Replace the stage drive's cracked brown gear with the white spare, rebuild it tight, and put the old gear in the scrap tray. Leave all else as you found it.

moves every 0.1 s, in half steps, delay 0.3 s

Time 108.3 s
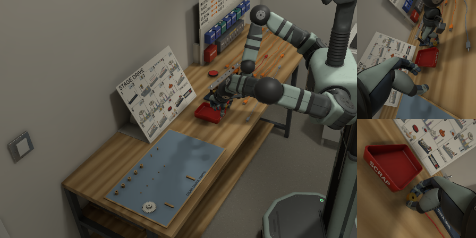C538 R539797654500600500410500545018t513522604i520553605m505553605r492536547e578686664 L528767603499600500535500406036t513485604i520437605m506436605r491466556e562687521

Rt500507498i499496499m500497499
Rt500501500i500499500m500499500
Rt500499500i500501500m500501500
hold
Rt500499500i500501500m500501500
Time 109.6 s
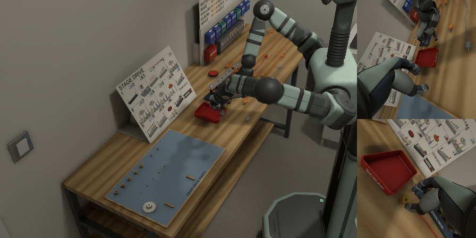C538 R538788654500600500410500545033t513516604i520561606m505561605r492535550e584679664 L528767603499600500535500406036t513485604i520437605m506436605r491466556e562687521

R536446547
R549470570e576494572
R557488582e580512584
R555498578
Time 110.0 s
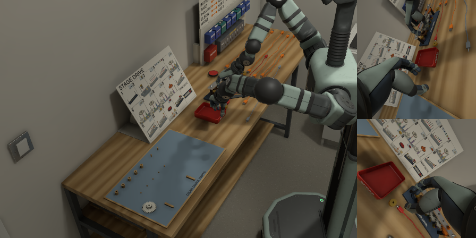C538 R540771656500600500411500545034t513516604i520563606m505563605r492534555e597667667 L528767602499600500535500406036t513485604i520437605m506436605r491466556e562687521

R544500561
R526500532
R509498509
hold
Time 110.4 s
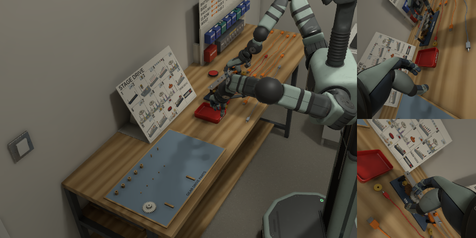C538 R551767672500600499410500544034t513516604i520563606m505563605r492534555e615668683 L528767603499600500535500406036t513485604i520437605m506436605r491466556e562688521

hold
B500500499
B501500492
B503499478
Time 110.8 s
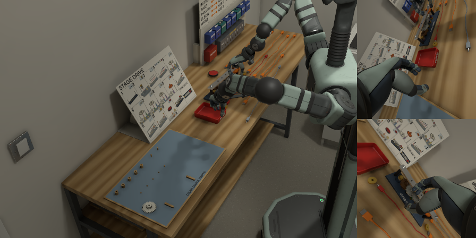C538 R554767676500600499410501544034t513516604i520563606m505563605r492534555e620669687 L528767603499600500535500406036t513485604i520437605m506436605r491466556e562688521

B504498462
B506498449
B507498440
B508497432
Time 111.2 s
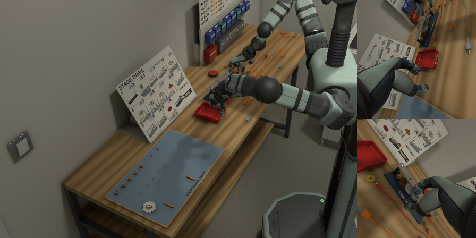C538 R556767679500600500412500547034t513516604i520563606m505563605r492534555e622669688 L528766606499600500533501405036t513485604i520437605m506436605r491466556e560688524

B508496430
B508497430
B508497435
B507498443
